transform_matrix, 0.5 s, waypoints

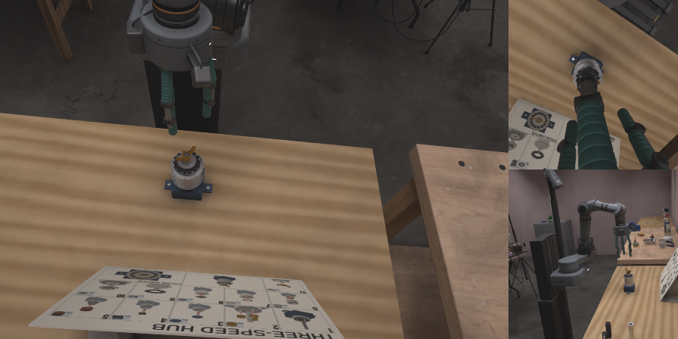R 433 81 262, 5 1 -100, -95 32 -5, 70. Base. Camera 868 162 795, -52 9 -85, -3 99 12
matrix: -0.318 -0.947 0.051 0.433 -0.948 0.318 0.005 0.081 -0.021 -0.047 -0.999 0.262; gripper: 0.070
base: 0.000 0.000 0.000

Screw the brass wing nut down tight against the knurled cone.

done
